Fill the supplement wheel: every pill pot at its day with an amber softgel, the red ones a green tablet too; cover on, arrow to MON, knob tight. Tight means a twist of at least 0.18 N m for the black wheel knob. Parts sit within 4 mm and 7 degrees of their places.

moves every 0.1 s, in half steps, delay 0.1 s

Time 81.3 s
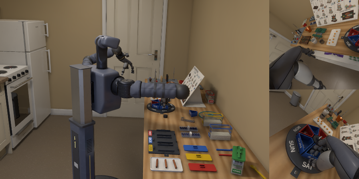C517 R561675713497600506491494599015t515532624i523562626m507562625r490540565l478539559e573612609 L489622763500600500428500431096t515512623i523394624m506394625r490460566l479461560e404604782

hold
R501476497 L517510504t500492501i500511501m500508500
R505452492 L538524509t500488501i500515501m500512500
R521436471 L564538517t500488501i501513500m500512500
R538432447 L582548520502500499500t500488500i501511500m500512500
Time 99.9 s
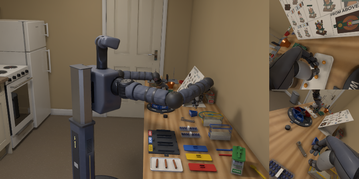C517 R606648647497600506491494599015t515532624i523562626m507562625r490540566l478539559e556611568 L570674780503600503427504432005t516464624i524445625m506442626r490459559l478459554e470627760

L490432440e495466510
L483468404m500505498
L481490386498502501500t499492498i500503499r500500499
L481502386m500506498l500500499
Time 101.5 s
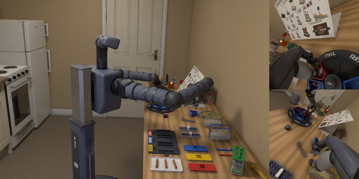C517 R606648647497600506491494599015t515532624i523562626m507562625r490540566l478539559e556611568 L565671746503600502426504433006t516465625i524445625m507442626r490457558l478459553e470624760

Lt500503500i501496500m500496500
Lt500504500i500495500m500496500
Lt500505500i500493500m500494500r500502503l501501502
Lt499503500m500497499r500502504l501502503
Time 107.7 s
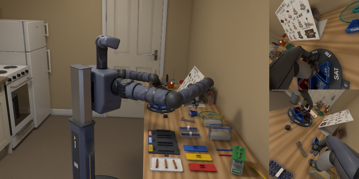C517 R606648647497600506491494599015t515532624i523562626m507562625r490540566l478539559e556611568 L562666717503600503426504432005t515462625i523443625m507442626r490458558l478459552e479623751

L500524500e498506501
hold
hold
hold
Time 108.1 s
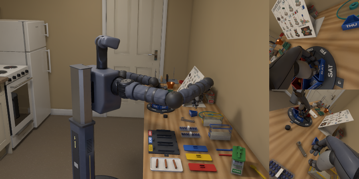C517 R606648647497600506491494599015t515532624i523562626m507562625r490540566l478539559e556611568 L561671716502600502426503432005t515462625i523443625m507442626r490458558l478459552e479625750

hold
Lt499496499i500502500m500503499
L499498503t501500500i500501500m500501500
Lt500501500i500498500m500498500
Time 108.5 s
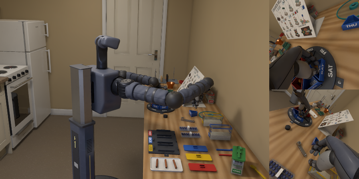C517 R606648647497600506491494599015t515532624i523562626m507562625r490540566l478539559e556611568 L561671716502600502426503432005t515463625i524443625m507442626r490458558l478459552e479625750

L500496500t500503500i500497500m500497500
Lt500503500i500496500m500496500
Lt500508500i500493500m500494500r500500502l500500502
Lt500506499i500496500m500496499r500502503l501502503
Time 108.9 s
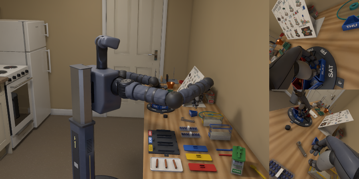C517 R606648647497600506491494599015t515532624i523562626m507562625r490540566l478539559e556611568 L561670716502600502426503432012t516466625i524440625m507438627r490458558l478459552e479625750

Lm500498499r500501503l501502503
Lm500500499l501501503
Lr500500502l500501503
Lr500500502l500500502
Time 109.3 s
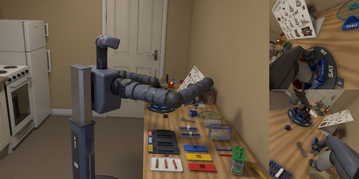C517 R606648647497600506491494599015t515532624i523562626m507562625r490540566l478539559e556611568 L561670716502600502426503432020t516471624i524436625m507435625r490459561l479461556e479625750

L498496501t499500500r500500502l500500502
L496478508500498500500r500500502
L494460524500492500500r500500502l500500502e496464512
L487462563500482500500e482452530
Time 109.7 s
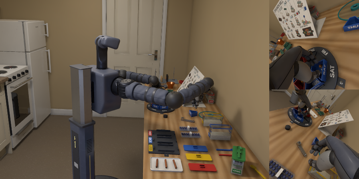C517 R606648647497600506491494599015t515532624i523562626m507562625r490540566l478539559e556611568 L561667717502600502427503431020t515471624i524436625m507435625r490459564l479461559e479624750

L478472600500472500500r500501501e469466542
L473486621500466500500r500501501e459490545
L472494630500464500500e462498540
L470500631500462500500e459496539
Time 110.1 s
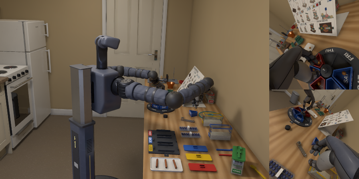C517 R606647647497600506491494599015t515532624i523562626m507562625r490540566l478539559e556611568 L556662739502600503444503418020t515471624i524436625m507435625r490460566l478461560e473617758

L472500630500462500500
L472500630503464501500
L471502628502464499500
L473512621500462500500
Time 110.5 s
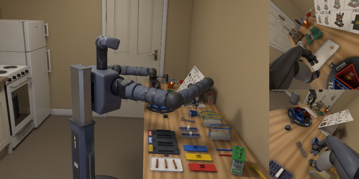C517 R606647647497600506491494599015t515532624i523562626m507562625r490540566l478539559e556612568 L550662768501600503469503405020t515471624i524436625m507435625r490460566l478461560e465617765

L477522609500462500500e495502504
L484534570502470499500
L493540533502480499500
L498528507m500501500
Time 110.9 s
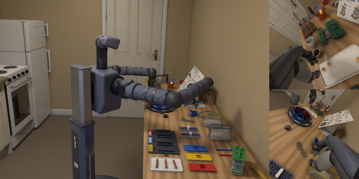C517 R606648647497600506491494599015t515532624i523562626m507562625r490540566l478539559e556611568 L546668787501600503493503400020t515471624i524436625m507435625r490460566l478461560e462619767

L500508500
hold
hold
L500522500500498500500
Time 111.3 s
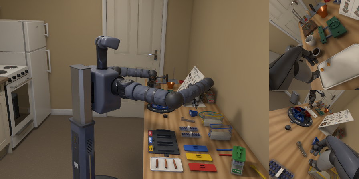C517 R606648647497600506491494599015t515532624i523562626m507562625r490540566l478539559e556611568 L546670788500600503495504400020t515471624i524436625m507436625r490460566l478461560e463621766

L500544500
L502550499
L500542500
L498524501
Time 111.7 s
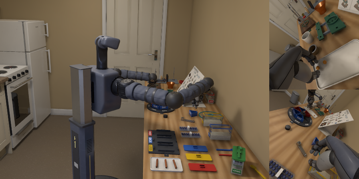C517 R606648647497600506491494599015t515532624i523562626m507562625r490540566l478539559e556611568 L546679788500600503496503400020t515471624i524436625m507436625r490460566l478461560e464625765

hold
L500500500
hold
Lt500496500i500504500m500504500
L500500500501500502500i500505500m500505500
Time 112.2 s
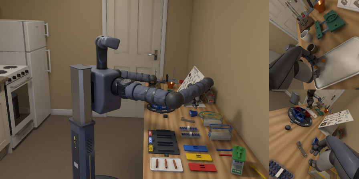C517 R606648647497600506491494599015t515532624i523562626m507562625r490540566l478539559e556611568 L546681788500600503496503400020t515471624i524436625m507436625r490460566l478461560e464626765

Lt500495500i500505500m500505500
Lt500496500i500506500m500505500
Lt500496500i500505500m500505500
Lt500496500i500506500m500505500
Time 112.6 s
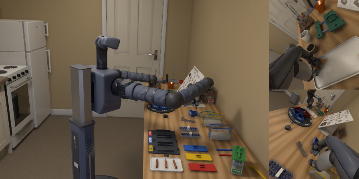C517 R606648647497600506491494599015t515532624i523562626m507562625r490540566l478539559e556611568 L546681788500600504496504400008t515466624i524443626m507443626r490460566l478461560e464626765

Lt500499500i500504500m500501500
Lt501494498i499502499m499502498r500500499l501500499
Lt501491497i499502498m499503497r500500497l501500497
hold
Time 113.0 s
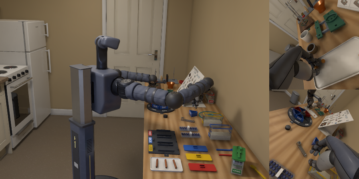C517 R606648647497600506491494599015t515532624i523562626m507562625r490540566l478539559e556611568 L546681788500600504496504400006t515465625i524445626m506444625r490460565l479461559e464626765

Lt500494499i499504499m500504499r500500497l501500497
Lr500500497l500500497
hold
L498496501r500499498l500499499
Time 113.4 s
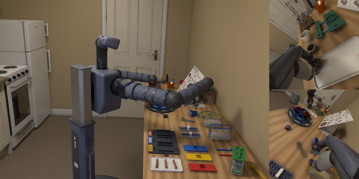C517 R606648647497600506491494599015t515532624i523562626m507562625r490540566l478539559e556611568 L546681788500600504496504400005t515465625i524445626m506444626r490460561l479461555e464626765

L498478501
L499452498
L501426480500504500500e498458507
L502412459500510500500
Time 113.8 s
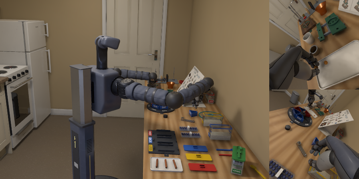C517 R606648647497600506491494599015t515532624i523562626m507562625r490540566l478539559e556611568 L546674787500600504496504400005t515465625i524446626m506444625r491459560l479460555e464624765

L501434423500518500500
L503470390500524500500
L504492375500526500500t500492498r499499499l500499499
L505498372498526501500t500491497e520500484
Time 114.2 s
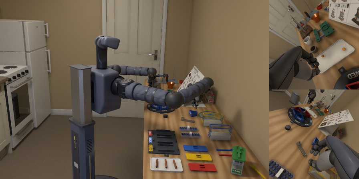C517 R606648647497600506491494599015t515532624i523562626m507562625r490540566l478539559e556611568 L547662768501600504481504402005t515465625i524446626m506444625r490459560l479460555e464618766

L505500372498526501500i499504498r500499498l500499498e528498477
L505500372500526500500m500504498r500499498e531498474
L503502373500526500500
L503504377498526501500
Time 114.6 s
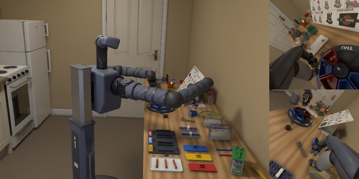C517 R606648647497600506491494599015t515532624i523562626m507562625r490540566l478539559e556611568 L547662740502600504462505408005t515465625i524445625m506444625r490458558l478459553e469618761

L504514396498524501500
L502528425498520501500
L500536460498512501500
L500540487500506500500
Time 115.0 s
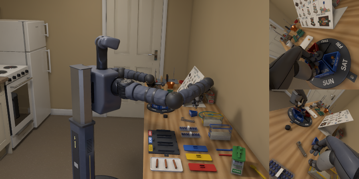C517 R606648647497600506491494599015t515532624i523562626m507562625r490540566l478539559e556612568 L548666720502600503448504415005t515465625i524445625m507444625r490458558l478459553e476621754

L500526500
hold
hold
hold
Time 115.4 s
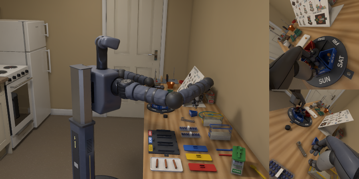C517 R606648647497600506491494599015t515532624i523562626m507562625r490540566l478539559e556612568 L548671720502600503446504416005t515465625i524445625m507444625r490458558l478459553e476624754

Lt499496499i500502500m500502500
L501498502t500501500i500501500m500501500
L501496502t500502500i500499500m500499500
L500496500t500503500i500497500m500497500
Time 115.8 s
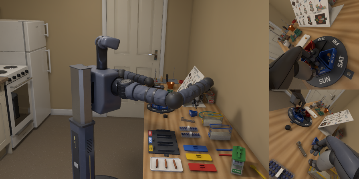C517 R606648647497600506491494599015t515532624i523562626m507562625r490540566l478539559e556612568 L548671720502600503446504416007t515466625i524445626m507444626r490458558l478459553e476624754

Lt500503500i500495500m500495500
Lt500505500i500492500m500492500r500500502l500500502
Lt500503500r500500503
Lm500497500r500500504l501503503
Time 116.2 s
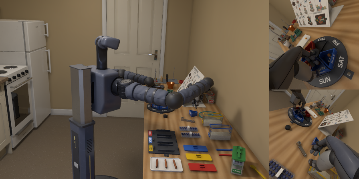C517 R606648647497600506491494599015t515532624i523562626m507562625r490540566l478539559e556612568 L548670720502600503446504416018t515470625i524439626m507437626r490458559l478459554e476623754

Lr500499503l501502503
Lr500502504l500501504
Lr500502504
R498498501 L498498501t500499500l500500502
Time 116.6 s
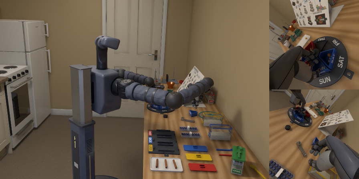C517 R606648647497600506491494599015t515532624i523562626m507562625r490540566l478539559e556612568 L548670720502600503446504416020t515471625i524436626m507436626r490459564l478461558e476623754

R487488511 L495480504
R474474527 L486462509r500500501e490474514
R456456547 L457456529e469462537
R438442564 L427462551e440454563
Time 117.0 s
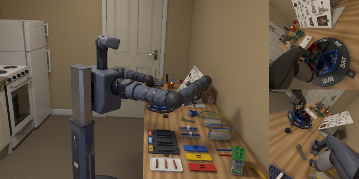C517 R602644651497600506491494599015t515532624i523562626m507562625r490540566l478539559e556611568 L546665721502600503446504416020t515470625i524436626m507436626r490460566l478461559e475621755

R431434571 L407474565e420462573
R434436570 L399484572e405484572
R449450553 L397488573e395494567
R466468534 L396490571e386492560
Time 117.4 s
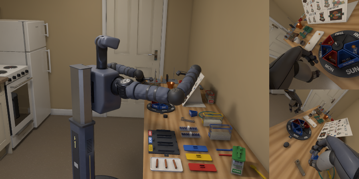C517 R589630666498600505491494599015t515532624i523562626m507562625r490540566l478539559e559608572 L526660735503600503446504416019t515470625i524436626m507436626r490460566l478461559e459614770

R483484517 L396490571
L398488570
R498500501 L396490571
L396488571e354492514
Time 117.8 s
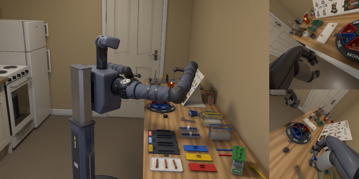C517 R585627669497600506491494599015t515532624i523562626m507562625r490540566l478539559e561607575 L504657751503600503446504416019t515470625i524436626m507436626r490460566l478461559e432613781

L396488571e345492503
L398488570e346502487
L398490570
L396490571
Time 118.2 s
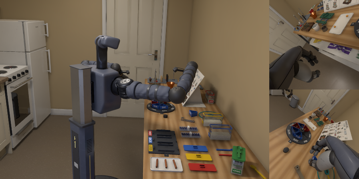C517 R585627669497600506491494599015t515532624i523562626m507562625r490540566l478539559e561607575 L481655766502600503446504416019t515470625i524436626m507436626r490460566l478461559e399612782

L397488573
L396488571
L397488573
L397490573
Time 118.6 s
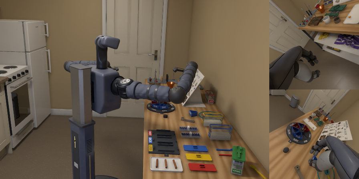C517 R585628669497600506491494599015t515532624i523562626m507562625r490540566l478539559e561607575 L459653782502600503446504416019t515470625i524436626m507436626r490460566l478461559e367612769

L397490573
L398488570e431504423
L398488570e449508432
L398490570e461506442
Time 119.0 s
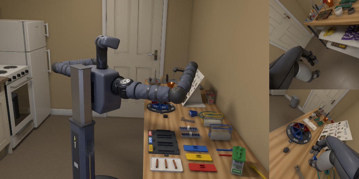C517 R585628669497600506491494599015t515532624i523562626m507562625r490540566l478539559e561607575 L437650797502600503446504416019t515470625i524436626m507436626r490460566l478461559e348612750

L401490567
L410490562
L431492549
L452494533
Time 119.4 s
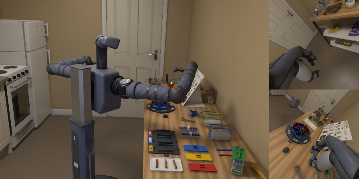C517 R585627669497600506491494599015t515532624i523562626m507562625r490540566l478539559e561607575 L416648811502600503446504416019t515470625i524436626m507436626r490460566l478461559e341612740

L477498517
hold
hold
hold
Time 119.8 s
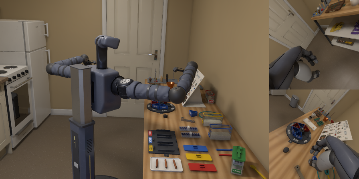C517 R585628669497600506491494599015t515532624i523562626m507562625r490540566l478539559e561607575 L412648815502600503446504416019t515470625i524436626m507436626r490460566l478461559e340612738

hold
hold
B500500502
B500500510
B500500521
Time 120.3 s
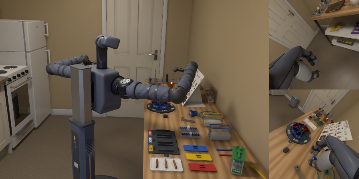C517 R585628669497600506491494599015t515532624i523562626m507562625r490540566l478539559e561607575 L411648814502600503447504416019t515470625i524436626m507436626r490460566l478461559e340612738

L497500499 B500500534
R499498503 L496500500 B500500545
B500500555
R499500503 B500500562
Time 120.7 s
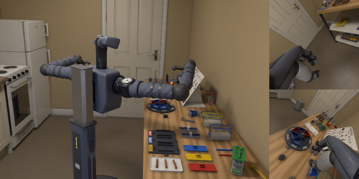C517 R582627686497600505480494598015t515532624i523562626m507562625r490540566l478539559e567607586 L393647810502600504456504410019t515470625i524436626m507436626r490460566l478461559e332612728

L498500501500498500500 B500500568
R498500501 B500500573
B500500576
L499500498 B500500578
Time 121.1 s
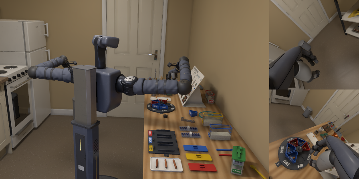C517 R571628715496600504460494591015t515532624i523562626m507562625r490540566l478539559e577606614 L359647797501600504477504403019t515470625i524436626m507436626r490460566l478461559e318612705

B500500577
B500500574
B500500569
B500500563
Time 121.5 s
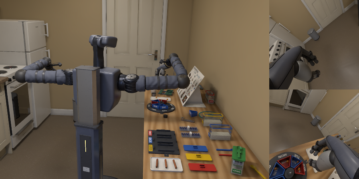C517 R552627743495600503440494580015t515532624i523562626m507562625r490540566l478539559e581606646 L328648774500600504500504400019t515470625i524436626m507436626r490460566l478461559e308612675

B500500556
B500500546
R502500499 L501500502 B500500535
B500500524
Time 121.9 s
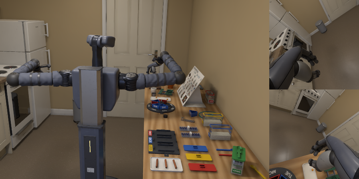C517 R535627759495600502428494569015t515532624i523562626m507562625r490540566l478539559e579606671 L309648755499600504516504401019t515470625i524436626m507436626r490460566l478461559e305612652

R504500499 L503498501 B500500512
R504500499 L503498503500502500500 B501500503
B505500499
B511500499
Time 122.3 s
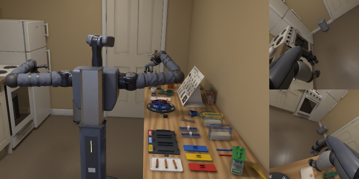C517 R532627763494600502426494567015t515532624i523562626m507562625r490540566l478539559e578607677 L306647751499600504518504402019t515470625i524436626m507436626r490460566l478461559e305612646

L501502502 B518500500
R500502504 B523500500
B528500500
B533500500
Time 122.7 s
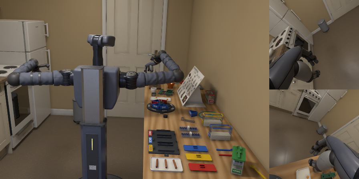C517 R533627771494600502426494567015t515532624i523562626m507562625r490540566l478539559e578607684 L306648760499600504518504402019t515470625i524436626m507436626r490460566l478461559e306612653

B538500500
B543500500
B548500499
B552500500
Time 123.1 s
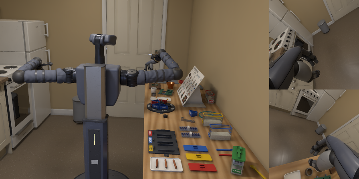C517 R534627788494600503426494567015t515532624i523562626m507562625r490540566l478539559e579607700 L307647777499600504518504402019t515470625i524436626m507436626r490460566l478461559e307612669

B556500500
B559500500
B562500500
B565500500
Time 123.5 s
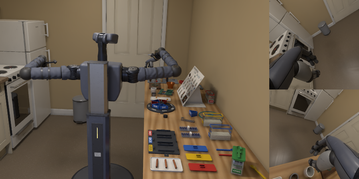C517 R535627813494600502426494567015t515532624i523562626m507562625r490540566l478539559e581607724 L309647802499600504518504402019t515470625i524436626m507436626r490460566l478461559e308612694

B568500500
B570500499
B572500500
B573500500
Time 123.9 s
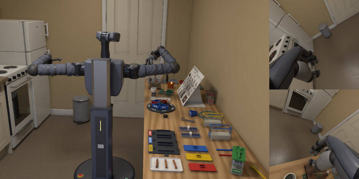C517 R537627843494600502426494567015t515532624i523562626m507562625r490540566l478539559e583607753 L311647832499600504518504402019t515470625i524436626m507436626r490460566l478461559e310612723

B574500500
B574500500
B574500500
B574500500
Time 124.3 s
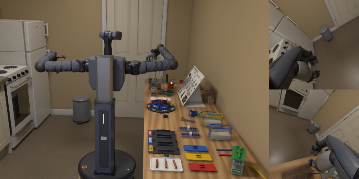C517 R539627875494600502426494567015t515532624i523562626m507562625r490540566l478539559e585607785 L313648864499600504518504402019t515470625i524436626m507436626r490460566l478461559e312612755

B573500499
B571500500
B569500500
B567500500
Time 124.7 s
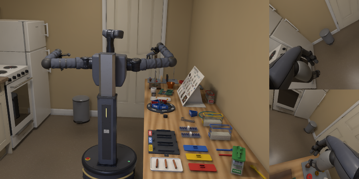C517 R541627907494600502426494567015t515532624i523562626m507562625r490540566l478539559e587607817 L315648896499600504518504402019t515470625i524436626m507436626r490460566l478461559e314612787

B564500499
B562500500
B558500500
B554500500
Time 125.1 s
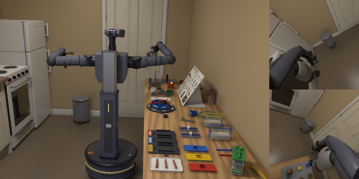C517 R543627934494600502426494567015t515532624i523562626m507562625r490540566l478539559e589607845 L317648923499600504518504402019t515470625i524436626m507436626r490460566l478461559e316612815

B550500500
B547500500
B542500500
B537500500
